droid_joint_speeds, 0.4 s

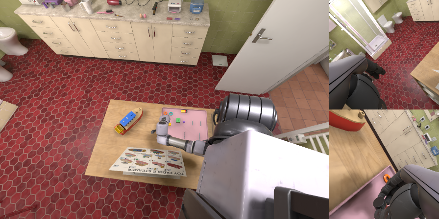R joints -16 -5 84 -43 -68 69, 279 -331 67, -27 -6 -96, 50 -86 -9, 17, tips 15 29 124, 22 62 126, 5 60 125, -12 40 58, -27 38 53. L joints 55 94 140 -73 98 -129, 242 294 698, 0 0 -100, -100 0 0, 96, tips 15 12 123, 26 -105 124, 5 -106 125, -16 -106 122, -40 -102 103. Torso joints 789. Base. Head -69 65. Camera 181 -56 980, 15 -39 -91, -94 -35 0

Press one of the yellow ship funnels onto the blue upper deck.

[0.11, 0.15, 0.39, 0.92, 0.38, -0.46, 0.99, 0.005, 0.027, -0.020, -0.002, -0.014, -0.010, 0.000, -0.013, -0.007, 0.000, 0.005, -0.001, -0.001, 0.003, -0.006, 0.00, 0.00, 0.00, 0.00, 0.00, 0.00, 0.00, 0.000, 0.000, 0.000, 0.000, 0.000, 0.000, 0.000, 0.000, 0.000, 0.000, 0.000, 0.000, 0.000, 0.000, 0.000, 0.000, 0.000, 0.000, 0.000, 0.00, 0.00]
